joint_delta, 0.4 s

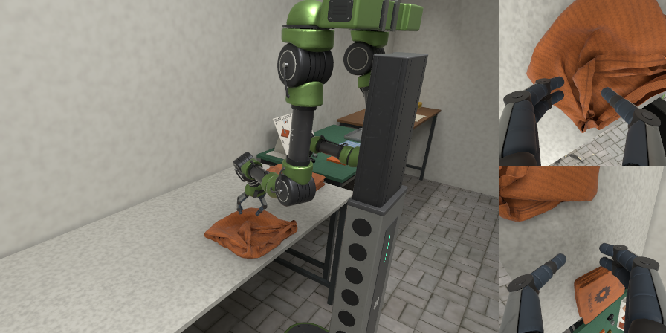R joints 3 -24 119 0 -103 -2, 361 -232 976, 52 0 -85, 85 -1 52, 49, tips 0 -34 145, 12 33 146, -12 33 146. L joints -24 -6 97 29 -97 60, 391 39 928, 25 0 -97, -77 -61 -20, 55, tips 0 37 145, 12 -35 146, -12 -36 146. Torso joints 830. Base. Camera -436 1145 1670, 56 -74 -36, -79 -61 3

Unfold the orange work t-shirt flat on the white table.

R500500500500500500501t500500500i500500500m500499500 L508517424499539469501t500500500i500500500m500500500 B500500500
